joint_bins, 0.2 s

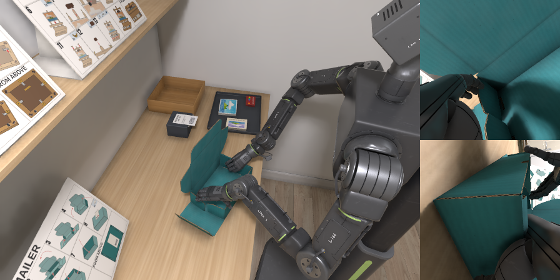R joints 49 43 -104 98 -19 -27 34, 460 -104 826, 61 -12 -78, 19 98 0, 14, tips 10 14 104, 18 41 103, 4 41 101, -9 41 98, -22 52 92. L joints -1 14 -26 109 -8 -65 31, 455 119 868, 6 0 -100, -100 1 -7, 81, tips 13 24 96, 18 -102 96, 3 -103 97, -10 -103 94, -24 -99 77. Torso joints 851. Base. Camera 252 688 1763, 27 -68 -69, -93 -38 1

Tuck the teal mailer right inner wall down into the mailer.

122 128 133 126 118 129 131 38 128 128 128 128 128 128 128 128 128 128 128 128 128 128 128 129 127 128 127 129 127 128 255 128 128 128 128 128 128 128 128 128 128 128 128 128 128 128 128 128 128 128
